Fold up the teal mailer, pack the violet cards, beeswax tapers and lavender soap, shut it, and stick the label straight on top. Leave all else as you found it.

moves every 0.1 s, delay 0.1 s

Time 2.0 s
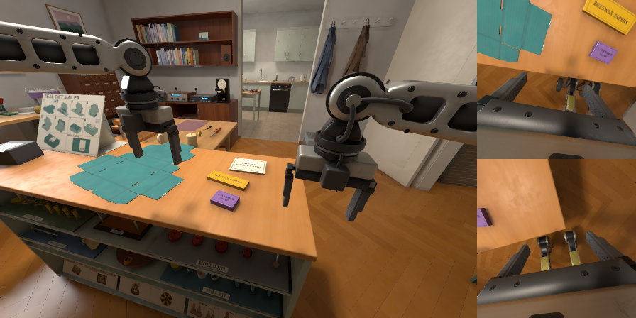C529 R541565310500600500596500471110e601517269 L449552340500600500596500471110e402496285 E517529

hold
R500497500 L500497500
R500490500e500491500 L500490500e500491500
R500482500e500482500 L500482500e500482500
R500477500e500478500 L500477500e500478500
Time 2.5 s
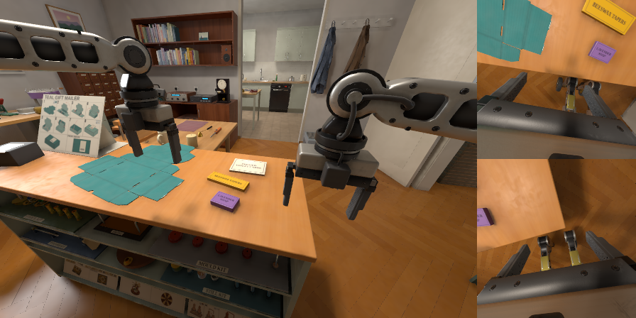C529 R541564310500600500596500471110e600518269 L449551340500600500596500471110e402498285 E517529

R500476500e500478500 L500476500e501478500
R500477500e500478500 L500477500e501478499
R500480500e500480500 L500480500e500480500
R500485500e500482500 L500484500e499482501
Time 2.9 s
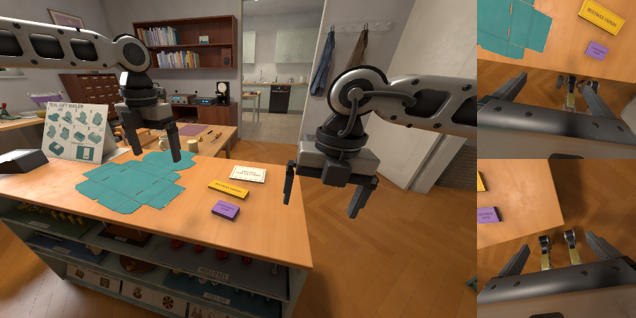C529 R541563310500600500596500471110e600518269 L449550340500600500596500471110e402497285 E517529

R500492500e501488500 L500492500e499487501
L500498500
hold
hold
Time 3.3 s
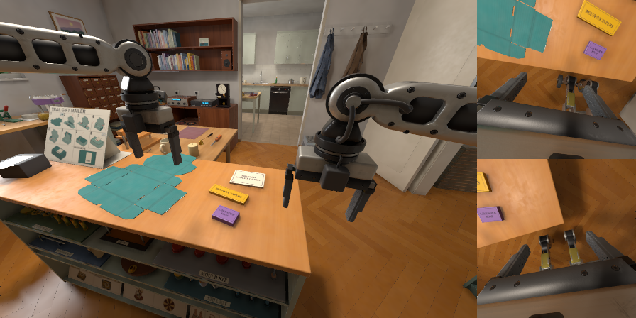C529 R541565310500600500596500471110e601518270 L449552340500600500596500471110e402496285 E517529

hold
hold
hold
L499500501501501500500
L499500503504502499500
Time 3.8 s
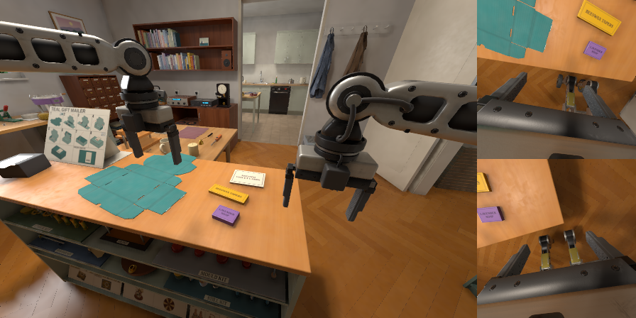C529 R541565310500600500596500471110e601518269 L449552340500600500596500471110e402496285 E517529

L498501505506503499500
L497501507507504499500e495499493
L496501509509505499500e494499491
L496501511513506499500e490502489
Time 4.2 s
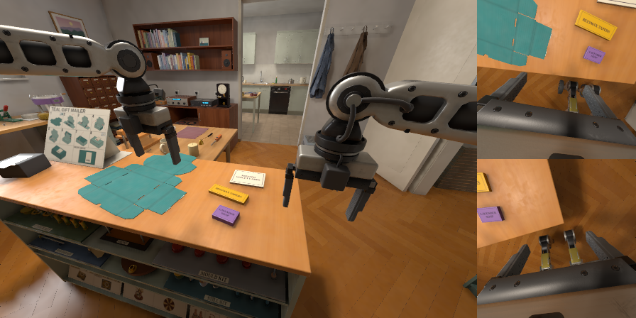C529 R541565310500600500596500471110e601518269 L448552343502600510594502466110e400497283 E517529

L496502513515508498500e487506488
L496502515517510498500e486508487
L496503516518510499500e485511487
L498503516519511500500e485514489
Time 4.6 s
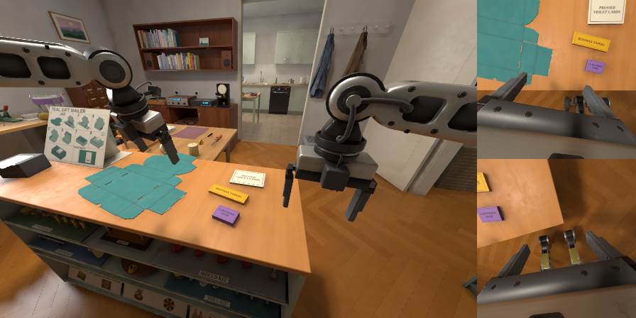C529 R541565310500600500596500471110e601518269 L446553349507594533589509455110e395499278 E517529

L501504515519512500500e485516491
L504503514519513499500e485518491
L509500513520514499500e486520492
L514497512522515500500e487522494
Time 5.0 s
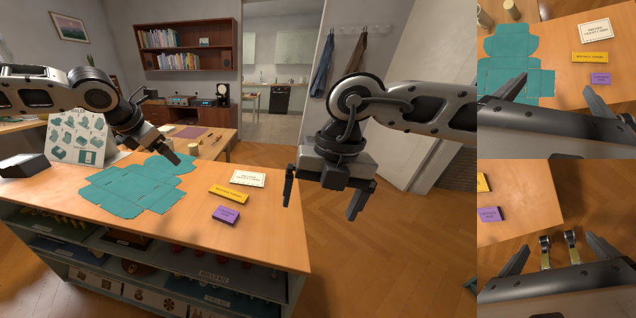C529 R541565310500600500596500471110e601517269 L447555355516581556579524443110e388506274 E517529

L518492510524517500500e488523494
L523486507526520501500e488523494
L528479503528523503500e490524496
L531472499532525505500e492523496
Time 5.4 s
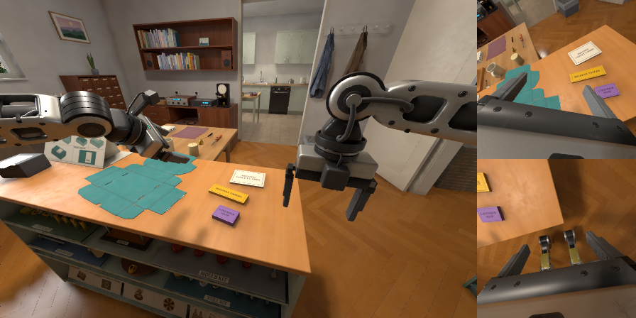C529 R541565310500600500596500471110e601518269 L456550359535556576561548437110e383516271 E517529

L533464494536526508500e493521496
L534457487541527511500e494521497
L533454480546527514500e495522498
L532454472550527518500e497518499
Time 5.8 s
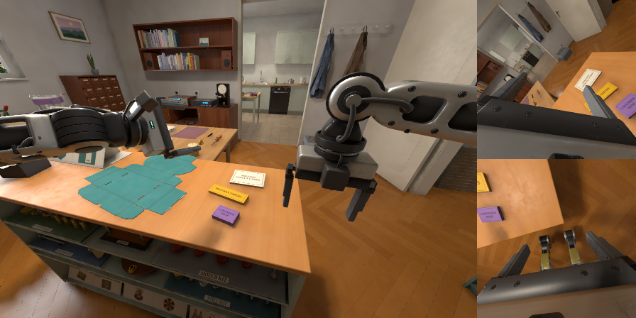C529 R541565310500600500596500471110e601518269 L471533355562517577527587459110e380525270 E517529

L532459463553525521500
L531468455556524521500
L529480449557524522500
L526492446558523522500
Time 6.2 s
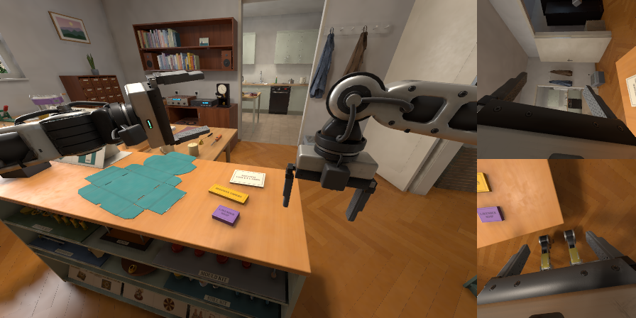C529 R541565310500600500596500471110e601518270 L485517337587488548494593536110e379532270 E517529

L523505446558522522500
L518517448557522522500
L512528452556523522500e504510510
Re500498499 L506537459554523522500e504505510
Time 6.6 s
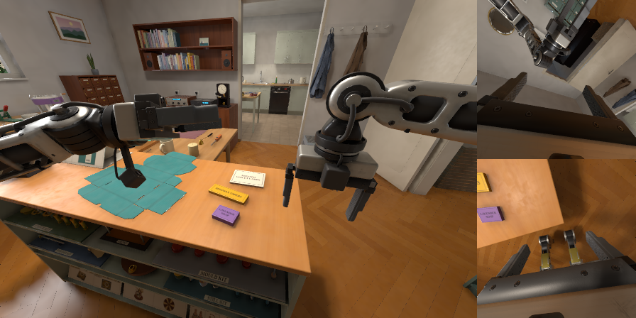C529 R541565310500600500596500471110e601518269 L494521314600498505495527596110e380538273 E517529

L501543468552523521500e505504512
Re500499499 L495550474554525523500e506503513
L489549486549524523500e506502513
Re500500499 L484546496544523523500e506500512
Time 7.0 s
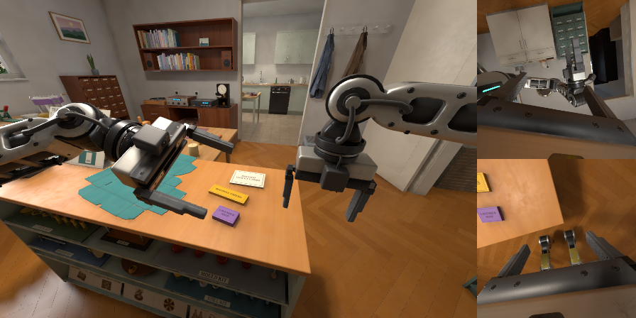C529 R541565310500600500596500471110e601517269 L494541301592536483533455583110e382540277 E517529

L480542505540522523500e506498513
L476536512537521523500e506498512
Re500503501 L474530517533519523500e506495510
L473524520530517523500e505495509
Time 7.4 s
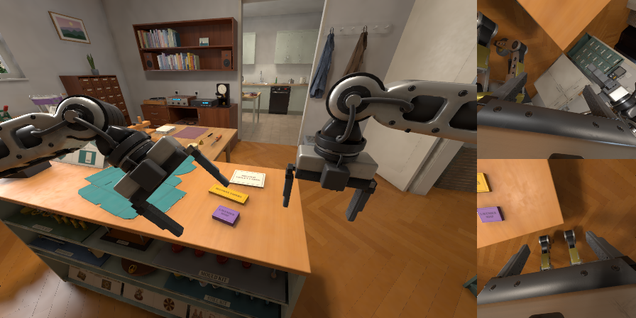C529 R541565310500600500596500471110e601517269 L485558304567574490573438530110e384539282 E517529

L473517522527515523500e505495508
L474512523523514522500e506493508
L475507522520512520500e505492506
L476502521517509518500
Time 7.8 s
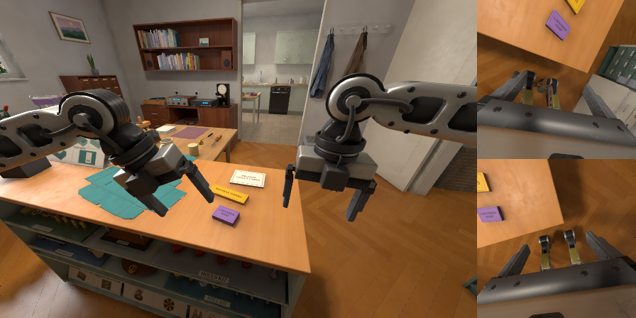C529 R541565310500600500596500471110e601517269 L473565314538592511592463490110e386537286 E517529

L479499518514508516500
L482498515511506514500
L485497513509504512500e504495504
L489497510507503510500e502494503
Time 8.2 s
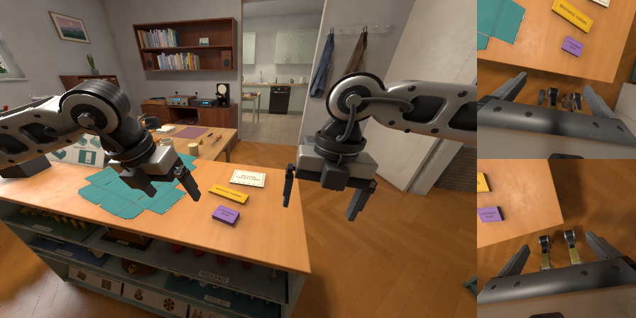C529 R541565310500600500596500471110e601517269 L464565321518595527596489474110e388535288 E517529

L492497507505503507500
L495498504503502504500
hold
hold
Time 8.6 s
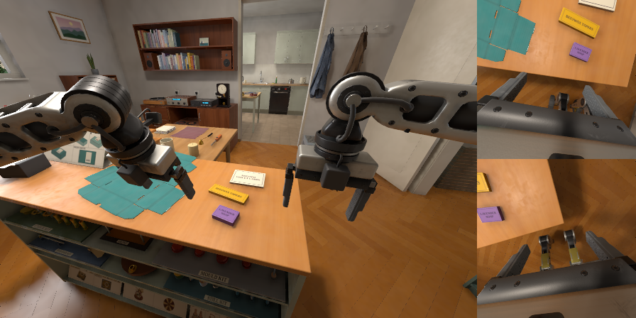C529 R541565310500600500596500471110e601517269 L460564324510594532596500471110e388533289 E517529

hold
B500500497
B500500491
B500500483
B500500476
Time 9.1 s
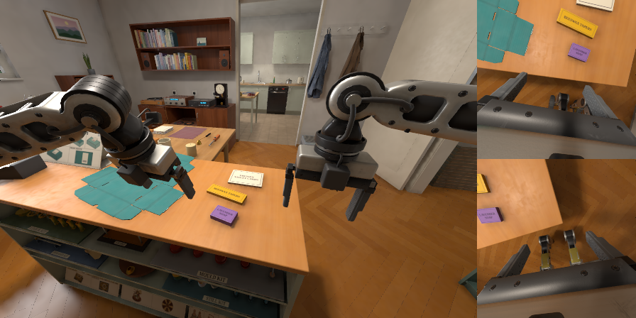C529 R541565310500600500596500471110e600517270 L461564324510594533596500471110e388533288 E517529

B500500469
L501500500 B500500462
B500500455
R501500500 B500500449
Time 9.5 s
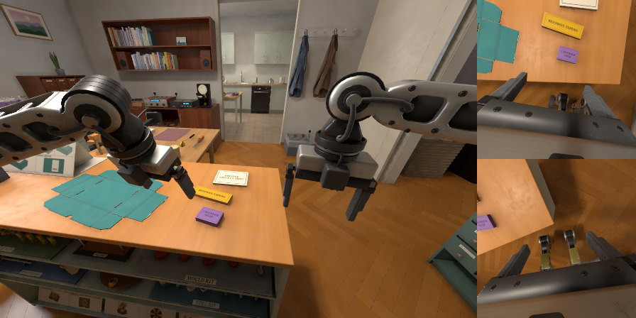C529 R541565310500600500596500471110e600517271 L461564324510594533596500471110e387533287 E517529

B500500444
B500500439
B500500434
R500500499 B500500429
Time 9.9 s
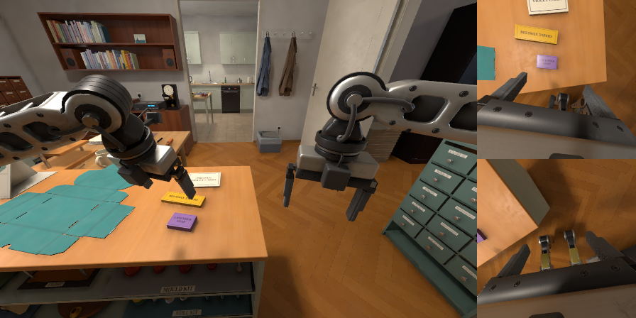C529 R541565310500600500596500471110e599517272 L461564324510594532596500471110e387533286 E517529

L501500500 B500500426
B500500423
B500500421
B500500419
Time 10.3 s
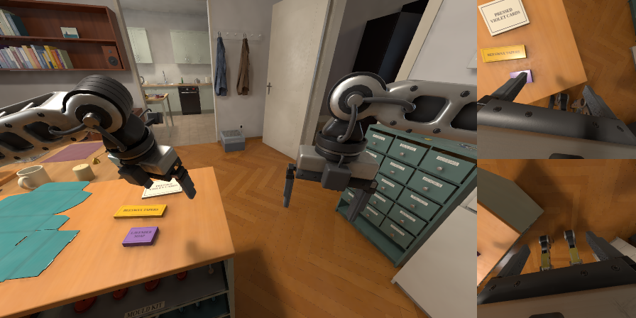C529 R541565309500600500596500471110e599517272 L461564324510594532596500471110e386533286 E517529

B500500418
B500500418
B500500419
B500500421
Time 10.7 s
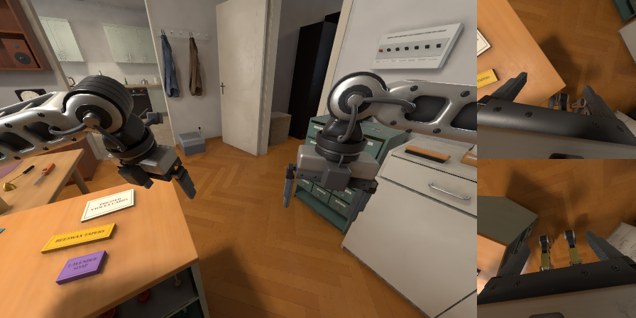C529 R541565309500600500596500471110e599517272 L461564324510594532596500471110e386533286 E517529

B500500423
B500500425
B500500427
B500500431
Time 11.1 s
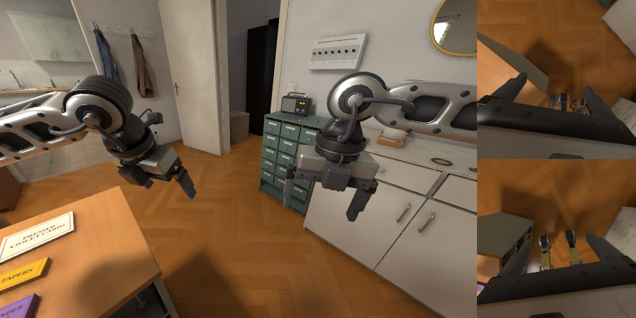C529 R541565309500600500596500471110e599517272 L461564324510594532596500471110e387533286 E517529

B500500436
B500500442
B500500447
L499500500 B500500453
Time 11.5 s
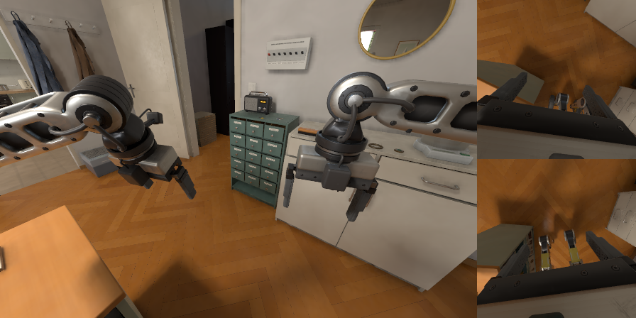C529 R541565309500600500596500471110e600517271 L461564324510594532596500471110e387533287 E517529

B500500459
B500500466
B500500472
R499500501 B500500480
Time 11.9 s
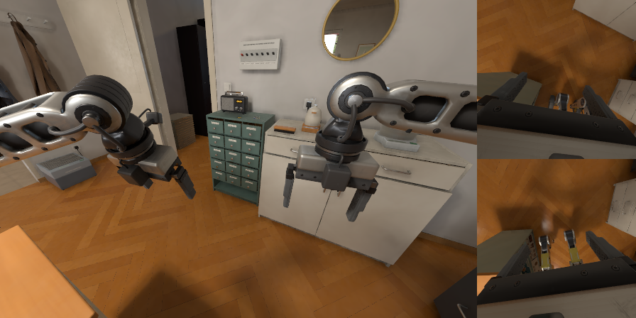C529 R541565309500600500596500471110e600517270 L461564324510594532596500471110e388533288 E517529

B500500487
L499500500
B497500499
B491500500
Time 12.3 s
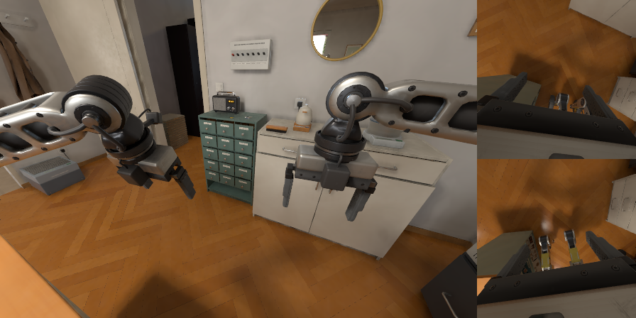C529 R541565310500600500596500471110e600517269 L461564324510594532596500471110e388533289 E517529

B483500499
B476500498
B469500497
B463500497
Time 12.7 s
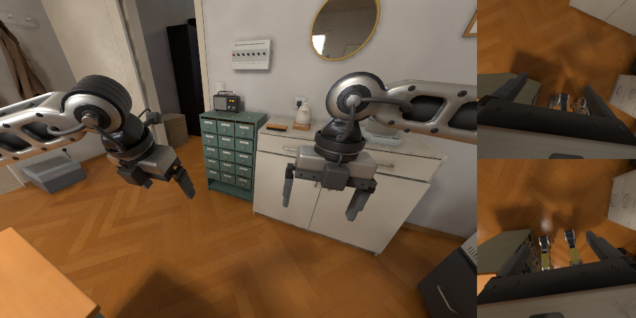C529 R541565310500600500596500471110e601517271 L461564324510594532596500471110e389533290 E517529

B457500497
B451500496
B446500495
B442501495
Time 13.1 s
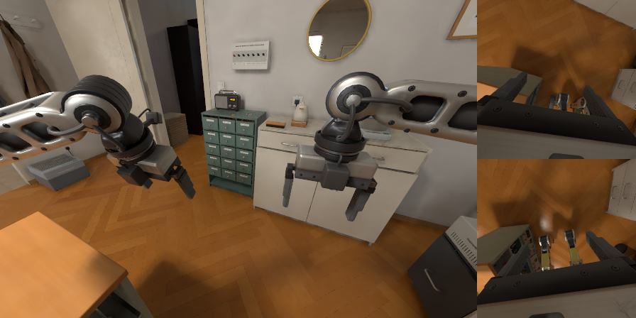C529 R541565310500600500596500471110e601517272 L461564324510594532596500471110e389533291 E517529

B439501495
B436500495
B433500495
B431500495
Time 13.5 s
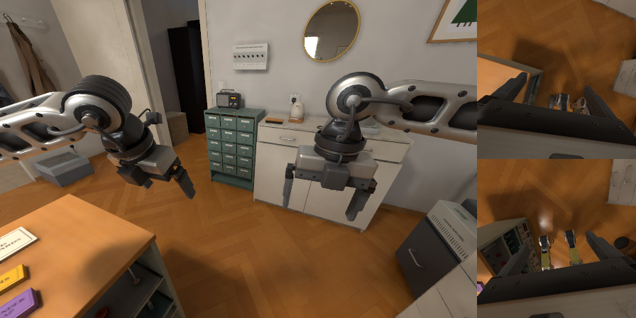C529 R541565310500600500596500471110e601517273 L461564324510594532596500471110e389533292 E517529

B430500495
B429500494
B430501494
B431501495
